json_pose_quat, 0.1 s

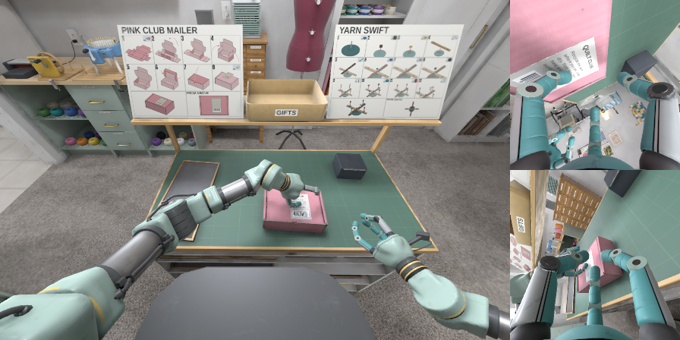R 403 -346 153, 93 24 -28, -29 2 -96, 21, tips 0 -19 146, 16 9 147, -16 9 147. L 545 -193 118, 26 -66 -71, 96 24 12, 75, tips 0 45 147, 41 -23 147, -39 -23 147. Base. Head 0 46. Camera 105 -3 704, 69 0 -72, 0 -100 0
{"right": {"position": [0.403, -0.346, 0.153], "rotation": [0.491, -0.609, 0.519, -0.346], "gripper": 0.021, "thumb": [0.000, -0.019, 0.146], "index": [0.016, 0.009, 0.147], "middle": [-0.016, 0.009, 0.147]}, "left": {"position": [0.545, -0.193, 0.118], "rotation": [0.332, 0.586, 0.715, -0.186], "gripper": 0.075, "thumb": [0.000, 0.045, 0.147], "index": [0.041, -0.023, 0.147], "middle": [-0.039, -0.023, 0.147]}, "base": [0.000, 0.000, 0.000], "head": [0.001, 0.803]}

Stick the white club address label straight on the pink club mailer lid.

{"right": {"rotation": [0.491, -0.609, 0.519, -0.345], "thumb": [0.000, -0.019, 0.147], "middle": [-0.016, 0.009, 0.146]}, "left": {"position": [0.544, -0.193, 0.109], "rotation": [0.332, 0.586, 0.715, -0.187], "gripper": 0.074, "index": [0.040, -0.023, 0.146]}}
